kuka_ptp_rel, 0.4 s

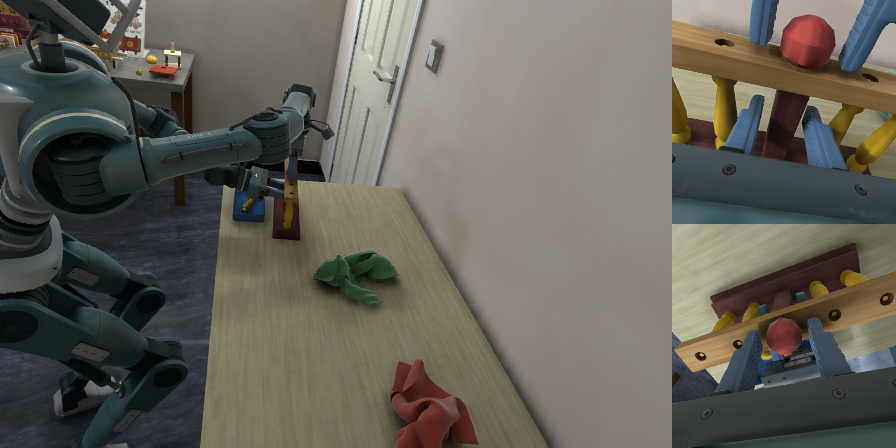R joints 99 5 -97 61 -80 88 86, 547 -4 151, 1 1 -100, -51 -86 -1, 46. L joints 52 30 -83 106 -23 -50 -95, 550 -5 81, 89 -42 -19, -42 -91 0, 39. Torso joints 284. Base. Camera 31 -950 696, 50 67 -54, 85 -49 17

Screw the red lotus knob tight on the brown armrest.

R: PTP_REL {A1 0.54, A2 -0.08, A3 0.29, A4 -0.21, A5 0.34, A6 0.62, A7 0.09}
R: GRIP(79.8)
L: PTP_REL {A1 -0.47, A2 0.70, A3 -0.09, A4 1.31, A5 -0.41, A6 -0.60, A7 -0.01}
